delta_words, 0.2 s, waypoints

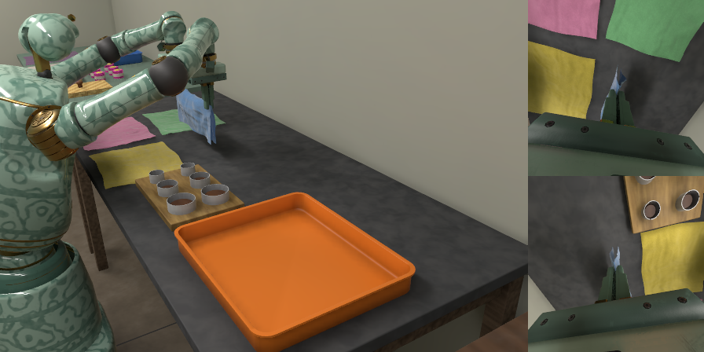R -184 414 1445, 0 100 0, -87 0 -49, 3. L -308 416 1664, -1 100 -1, 88 1 48, 2. Base. Camera 606, -2 41 91, 100 4 0

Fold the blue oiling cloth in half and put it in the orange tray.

R left 24 up 4 near 15 tipaway 0 open 1 L left 25 up 5 near 13 tipaway 0 open 1 B500500500
